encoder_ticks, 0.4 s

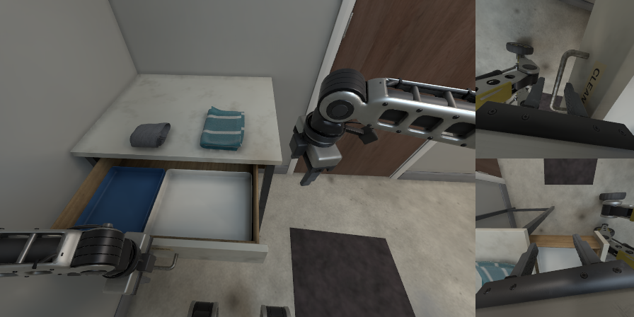R joints 81 42 -86 116 76 -87 153, 411 -134 229, 13 2 -99, -97 -18 -13, 66. L joints 42 68 -99 134 33 -67 170, 213 237 43, 7 0 -100, 100 -1 7, 38. Torso joints 412. Base. Head 3 49. Camera 118 4 588, 66 3 -75, 5 -100 0
2966,2529,1067,3363,2911,1054,3786,66,2530,2821,920,3572,2421,1280,3979,38,412,0,0,2048,2082,2602

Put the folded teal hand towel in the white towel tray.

2952,2359,1075,3167,2892,1087,3795,66,2683,2865,977,3633,2719,1172,3882,38,413,0,0,2048,2081,2602
